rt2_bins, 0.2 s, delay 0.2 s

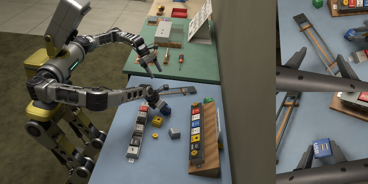R 585 63 854, 45 46 -77, 71 -70 0, 44. L 492 251 946, 60 -23 -76, -35 -94 0, 79. Base. Camera 705 -1039 1747, -19 79 -58, 97 25 1

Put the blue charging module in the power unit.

0 125 124 144 128 128 132 186 128 128 128 128 128 128 72 128 128 128
